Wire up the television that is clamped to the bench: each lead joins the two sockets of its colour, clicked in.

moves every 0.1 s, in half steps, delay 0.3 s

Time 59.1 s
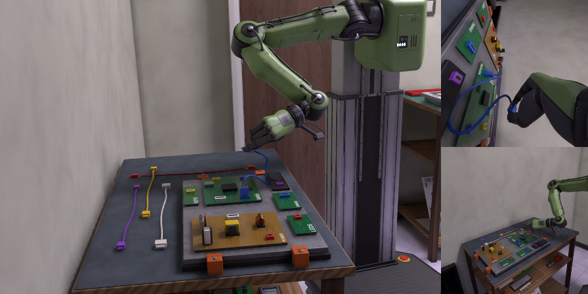C516 R519592561424564510461467414008t514531624i515563625m506545563r490542556e520525619

R530508453439524449500
R527510455441524449500
R527514457444526447500
R529518457446528447500
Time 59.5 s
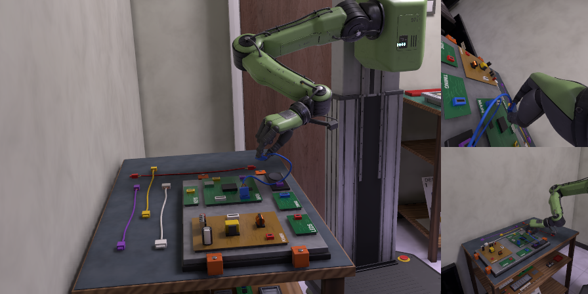C516 R526594550451586487434453441008t515530624i515562625m506545563r490543556e521535623

R529528459448532444500
R528536463454530446500
R517544476472520461500
R507544491490510479500
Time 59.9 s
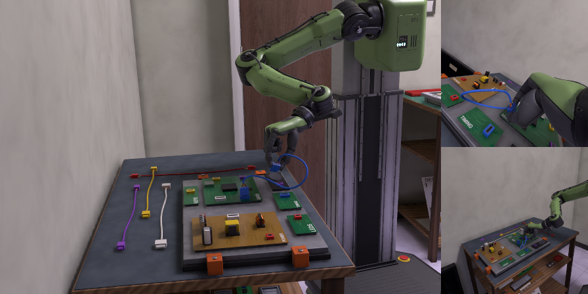C516 R532597541476589462412463470008t515530624i515562625m506545562r490543556e524545626

R500528498
R500510500
hold
hold
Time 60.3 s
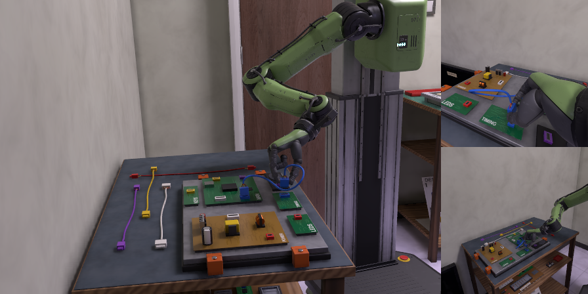C516 R536606536492586450402483487008t515530624i515562625m506545562r490543556e530558628

R502500500500500500500
R500502500498498500500
R500506502496494498500
R500510504496492496500
R502512502
R502508500
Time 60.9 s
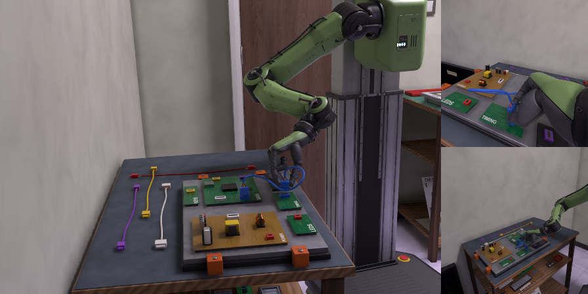C516 R536606536492586449402483486008t515530624i515562625m506545562r490543556e530558628

R500506498
R500504498502500500500
R502504496
R502502498502500500500
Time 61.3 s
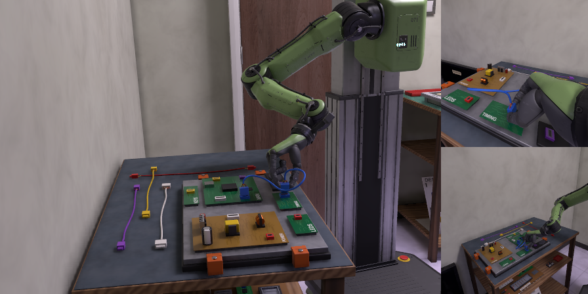C516 R536608536496585448403485483008t515530624i515562625m506545562r490543556e529556630

R502500500
R502500504
R499502506
hold
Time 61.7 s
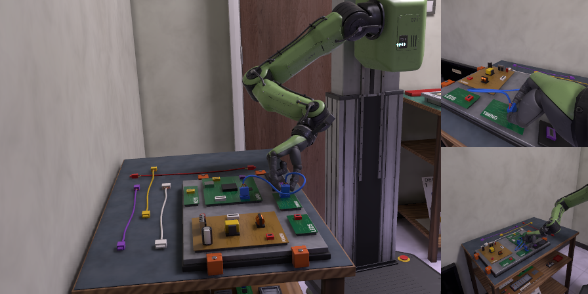C516 R536609536496586449403485483008t515530624i515562625m506545562r490543556e530558630

R498502500
R498502496
R501502494
R502502496
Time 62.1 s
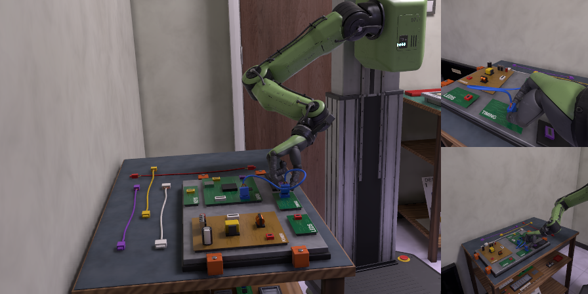C516 R536609536496586449403485483008t516530624i515562625m506545562r490543556e529557630

R504502500502500500500
hold
R500502504500500500500
R495502506498496500500
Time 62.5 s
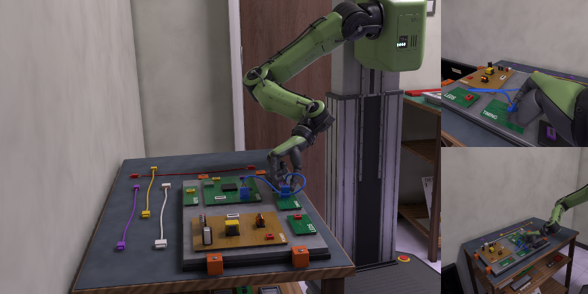C516 R536609536496586449403485483008t516530624i515562625m506545562r490543556e530559630

R494502501496488500500
R494504499496482500500
R496504498498480500500
R500502498t500519494
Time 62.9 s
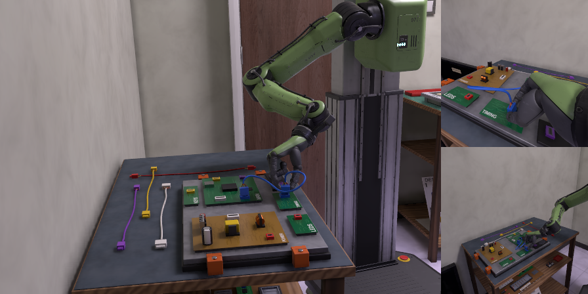C516 R536609536497586449403485481008t517531624i515563625m506545562r490543556e528555630

R504502498504504502500
R508502501508520503500
R506502501510530501500
R504502500510530499500
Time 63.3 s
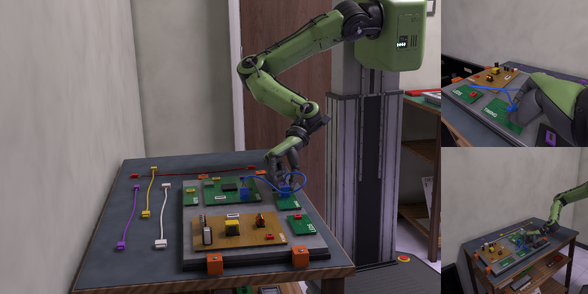C516 R536609536502585447405484471008t517531624i515563625m506545562r490543556e526551630

R498504502506520499500
R493504505500504500500
R489504507496484504500
R489506507494472503500
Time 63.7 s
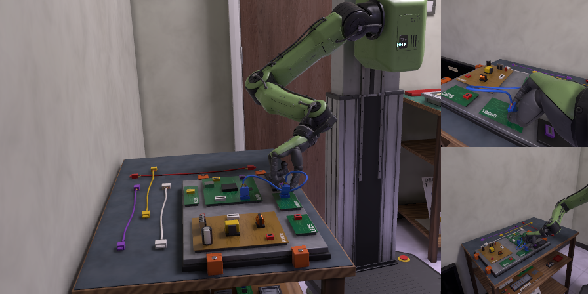C516 R537610536493588453402485488007t514532624i515563625m506545562r490543556e534563628

R493506505496470502500
R498506504498480500500
R500506502502500500500
R502506502504512500500
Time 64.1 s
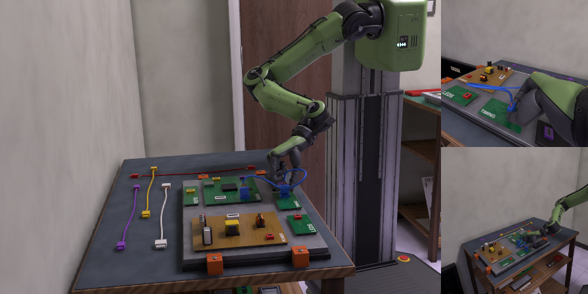C516 R536610537497586450404484477008t517531624i515563625m506545562r490543556e527553630

R502504502504510500500t498519494
hold
R498504500
hold
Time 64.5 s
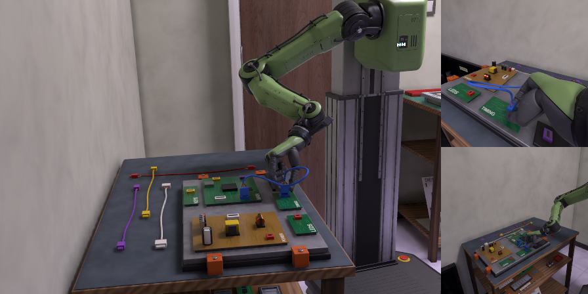C516 R536610537497587450404484476007t517532624i515563625m506545562r490543556e528555631

hold
hold
R498504502500498498500t500526490i505474490m500500501
R496506504494490495500t501533484i507467484
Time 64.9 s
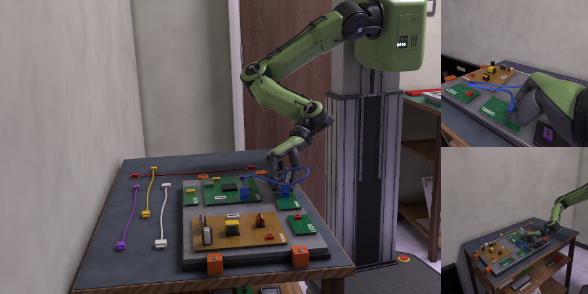C516 R536610537497587450404483476008t517531624i515563625m506545562r490543556e528555630

R492508503493484493500t501534484
R492512503497482494500t501534484i507466483
R494516503500488496500
R498518502500502496500
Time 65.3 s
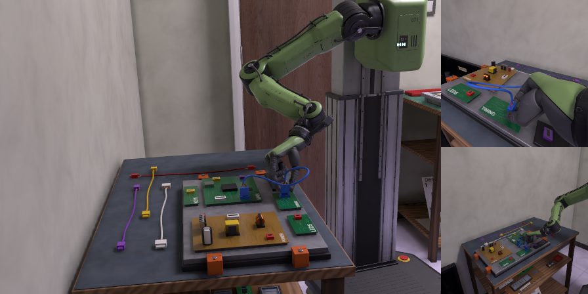C516 R536610537500586449405484474007t517532624i515562625m506545563r490543556e526552631

R500518500502514496500t498534484
R500520500504518498500
R500516498504512500500
R498514500504500500500t501533484
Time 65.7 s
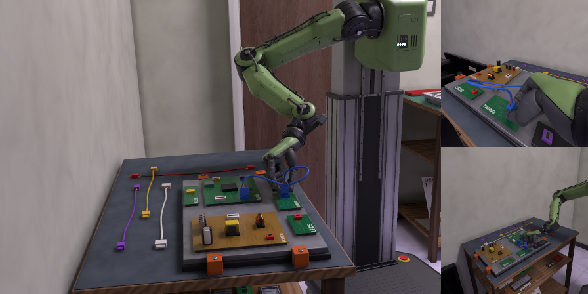C516 R536611538506584447406487469006t519533624i515562625m506545563r490543556e524548631

R494514499502490498500
hold
R494514499502496498500
hold
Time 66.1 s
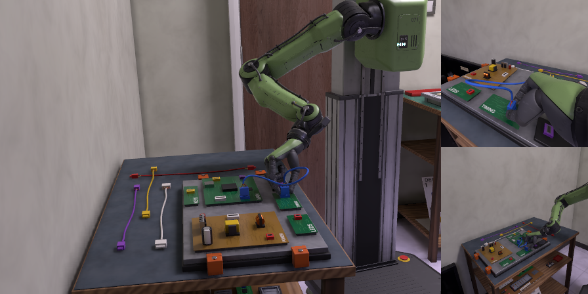C516 R536612538503585447404487474005t519534623i515564625m506545563r490543556e526552631

hold
R498506500502500500500t498522492i504476491
R500500500500500500500t499505499i501494499
R500500500t500499500i500501500
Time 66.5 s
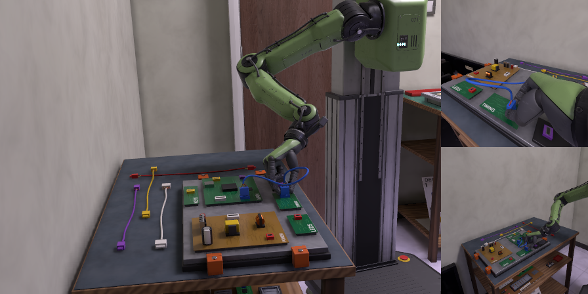C516 R536612538505585447405488470005t521534623i515563625m506545563r490543556e525549631

R502498502t500498500i500502500
R502496502t500497500i500503500
R500490504498500500500t499494500i500504500m500500501r500500501
R499476510496502502500t497489501i500509500m500498504r500498505
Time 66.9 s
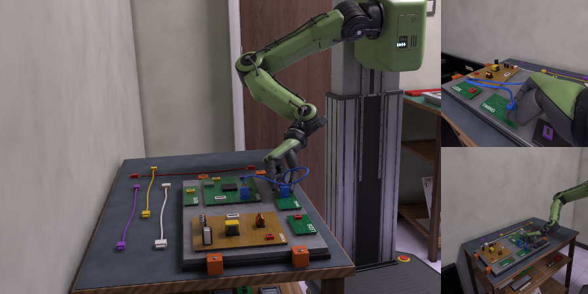C516 R536612538506585447405487470008t521532624i515565626m506545563r490543556e524547631

R498460516494504503500t496491501i500506500m500500506r500499505
R501440522491510511500t496494501m500500506r500499505
R505424527488518521500t497497500m500500506r500499505
R505418527487522527500m500499505
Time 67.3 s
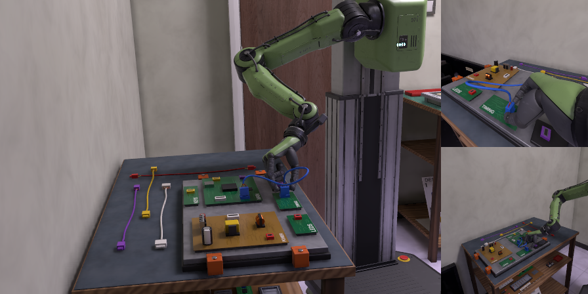C516 R536608540504584445405486471020t519524624i515573626m506544566r490542559e521536626

R503418527489522527500r500499503
R500432520495518522500t499500500
R498454514500512516500
R499476506501506508500
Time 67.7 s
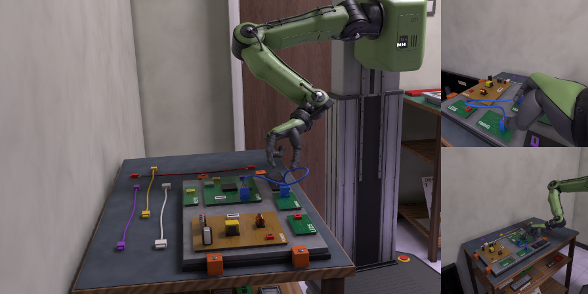C516 R536593544486578439406471484024t516519624i515574626m506543573r490541565e521524617

R500490502
hold
hold
hold
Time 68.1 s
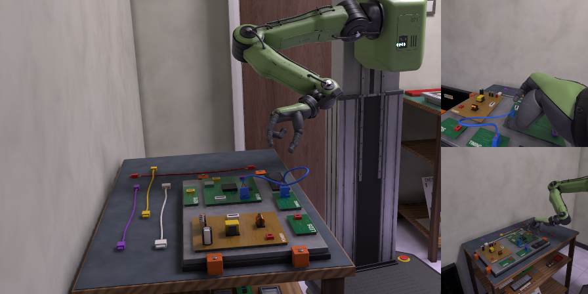C516 R536585547474576440408462491024t515519624i515574626m506543574r490540566e521526618

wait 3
R500496502
R500482502e500482500
R500468500e500468500
R500462500e500464500
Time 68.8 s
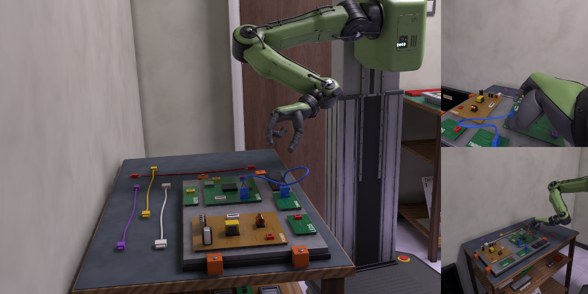C516 R536585547474576440408462491024t515519624i515574626m506543574r490540566e521525618

R500468500e500468500
hold
hold
hold
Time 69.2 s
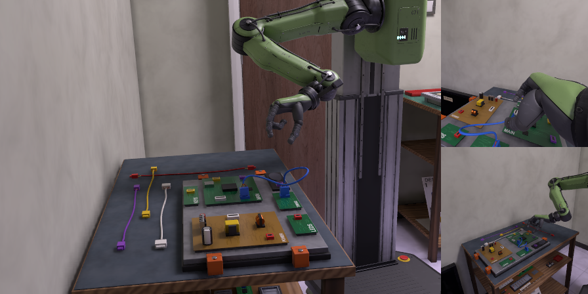C516 R536578547474576440408462491024t515519624i515574626m506543574r490540566e521519618

R500498500
hold
B500500499
B500500492
B500500479
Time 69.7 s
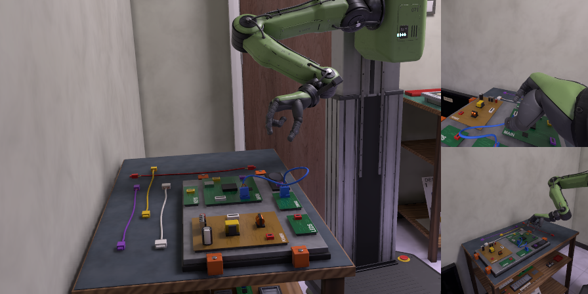C516 R536577547474576440408462491024t515519624i515574626m506543574r490540566e521518618

R498500502500500500500 B500500462
B500500448
R498500504 B500500437
R500500502500500500500 B500500429
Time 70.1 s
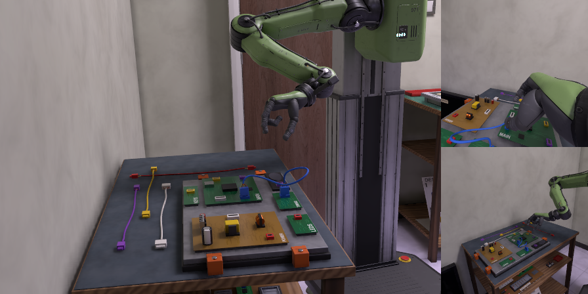C516 R531577550472576441408462495024t515519624i515574626m506543574r490540566e519518621

B500500424
B500500424
R500500502 B500500427
B500500433
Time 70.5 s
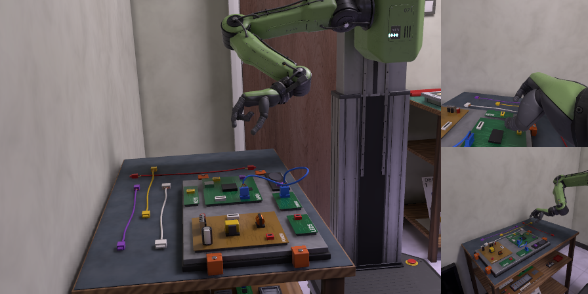C516 R508577576460576448409462515024t515519624i515574626m506543574r490540566e512518649

B500500443
R502498498 B500500455
B500500470
B500500486
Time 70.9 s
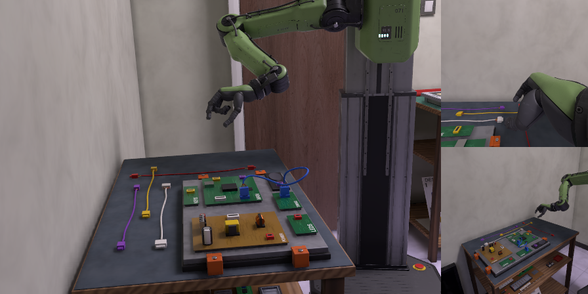C516 R493578604451576457413462532024t515519624i515574626m506543574r490540566e510518674

R500498496 B506500499
B518500508
B534500514
R499504492502500500500 B547501519
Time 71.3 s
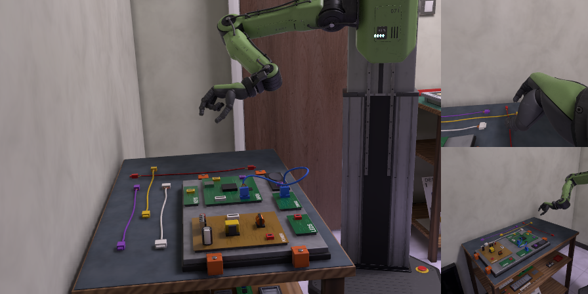C516 R490577612448576460415462537024t515519624i515574626m506543574r490540566e511518681

B556501523
B561501524
B561501523
B557501522
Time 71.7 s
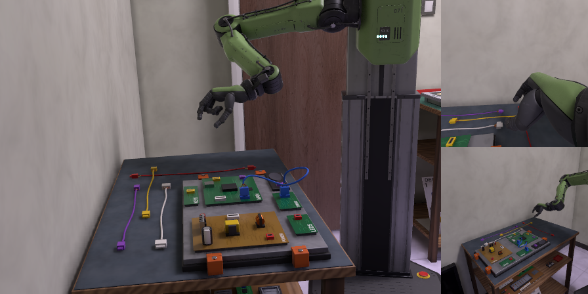C516 R489577591450576458414462533024t515519624i515574626m506543574r490540566e508518665

B549501519
B536501514
B521500508
hold
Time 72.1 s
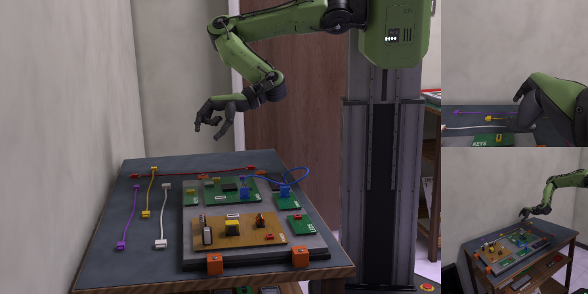C516 R489578554453576455412462527024t515519624i515574626m506543574r490540566e503518626

hold
hold
hold
hold
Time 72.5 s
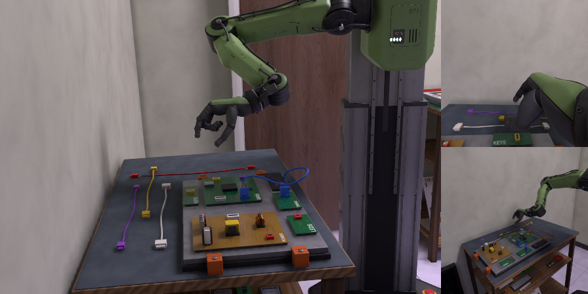C516 R490577546454576454411462525024t515519624i515574626m506543574r490540566e502519618

hold
hold
hold
hold
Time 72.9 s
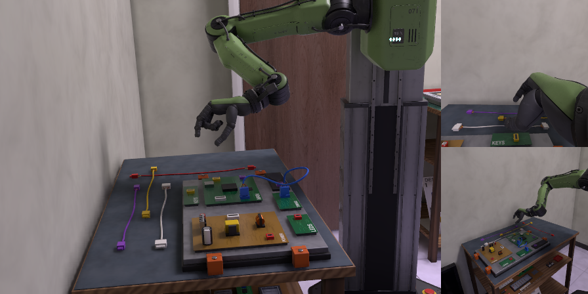C516 R490577547454576454411462525024t515519624i515574626m506543574r490540566e502518619

hold
R489506505508502503500t500504499i500496499
R473512511518506504500t501516497i502484497m500500498r500500498
R451522521534510506500t500507499i501493499m499500500r500500499
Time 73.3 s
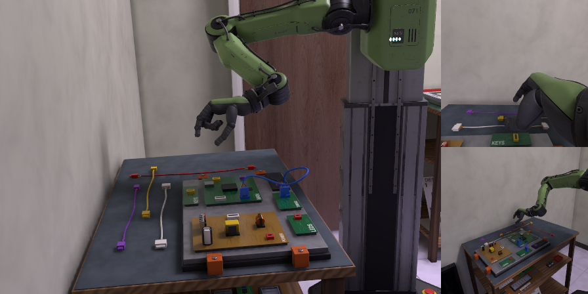C516 R490577547454576454411462525024t515519624i515574626m506543574r490540566e502518619

R436532529546512505500t501517496i502483496m500500498r500500498
R430538532552514502500t499492502i498508502m500500502r500500501
R432540534555514498500i498510502
R436542535555514492500
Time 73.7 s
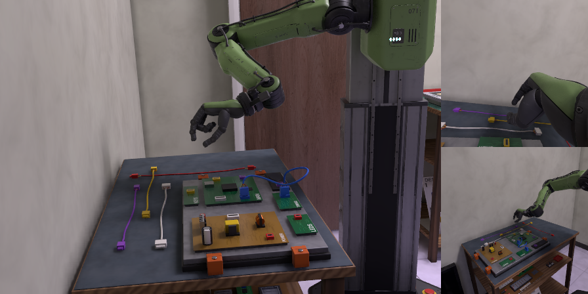C516 R481582552449582474414453522006t516532622i517561623m506543573r490540565e505528623

R440542535556512486500i500504500
R446544532557512480500t500499500
R450548532555510474500
R456550533556506468500
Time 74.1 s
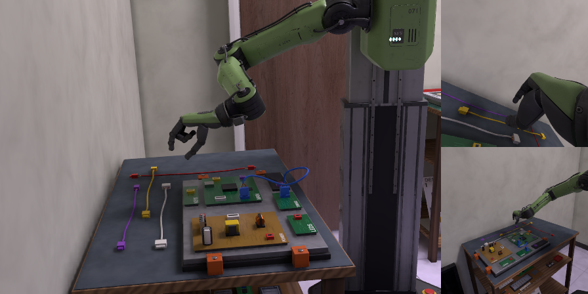C516 R469590559452587508414451513019t515523625i515571625m506543575r490540566e508538624

R460550534554504464500
R466550534551500458500
R472548533547498455500
R483536526537496462500
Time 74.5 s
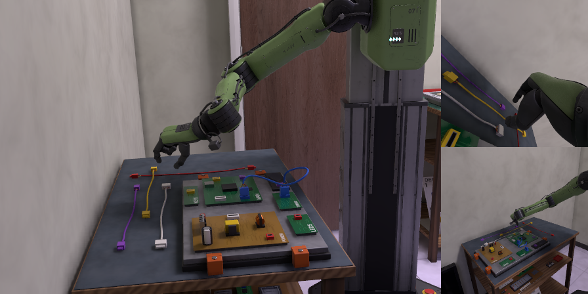C516 R459601568475583549404470501020t515522624i515571625m506543575r490540566e515553615

R492524519523496472500
R497512510512498485500
hold
R500498500
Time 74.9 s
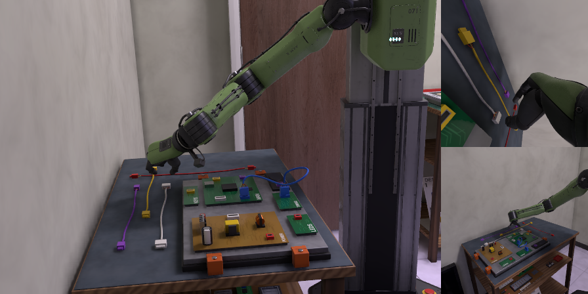C516 R455609575495572570400498495020t515522624i515571625m506543575r490540566e517557606

hold
R500500502
R499510508
R500522516
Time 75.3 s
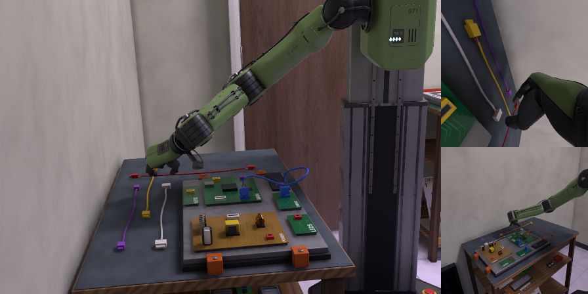C516 R455609575497570571400501495020t515522624i515571625m506543575r490540566e518557605

R499532524
R499536526500500500500
R499536526
R499532522
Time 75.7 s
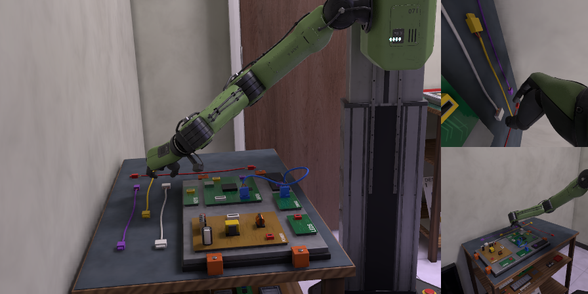C516 R455613578496570571400500495020t515522624i515571625m506543575r490540566e518558606

R500524518
R501518512
R499512508
R500506504
